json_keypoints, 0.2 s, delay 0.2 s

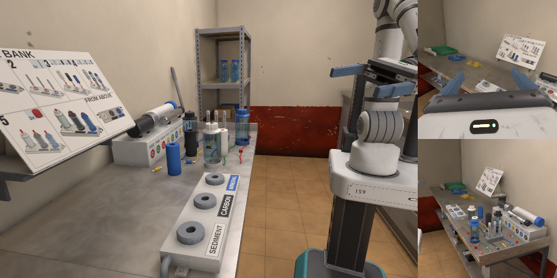R 449 -138 368, 61 -79 -7, -75 -60 26, 110. Base. Camera 1032 -213 413, -87 -39 -30, -40 92 -3
{"arm": {"points": [375.6, -42.7, 376.2, 497.5, -98.5, 350.8, 399.5, -176.8, 385.0]}, "base": [0.0, 0.0, 0.000]}

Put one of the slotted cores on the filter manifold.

{"arm": {"points": [374.9, -43.9, 376.1, 496.9, -99.7, 350.8, 398.9, -178.0, 384.9]}, "base": [18.2, -2.3, -0.135]}
